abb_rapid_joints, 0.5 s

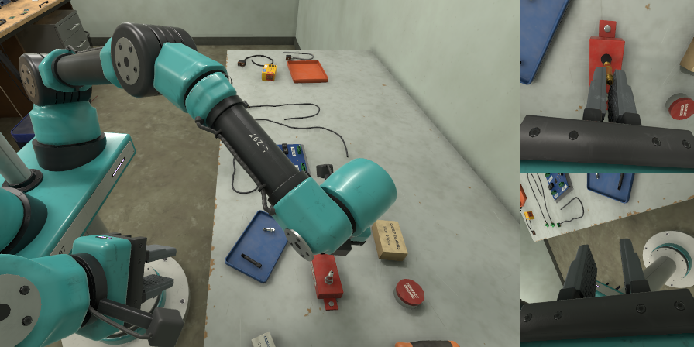R joints 24 11 137 -125 -34 -69, 476 -281 211, 34 63 -70, 2 -75 -66, 30. L joints -33 76 49 -29 78 137, 733 -133 91, -1 25 -97, 100 4 1, 8. Camera 623 -451 565, -6 71 -70, 100 10 2
T_ROB_R: MoveAbsJ [24.3,11.0,136.8,-124.8,-34.3,-68.7], vmax, fine, tool0;
T_ROB_R: g_MoveTo 29.6;
T_ROB_L: MoveAbsJ [-32.9,75.6,49.1,-29.1,77.8,137.5], vmax, fine, tool0;
T_ROB_L: g_MoveTo 7.6;

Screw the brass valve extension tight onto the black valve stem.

T_ROB_L: MoveAbsJ [-33.0,66.5,70.8,-38.1,55.5,96.4], vmax, fine, tool0;
T_ROB_L: g_MoveTo 0.0;
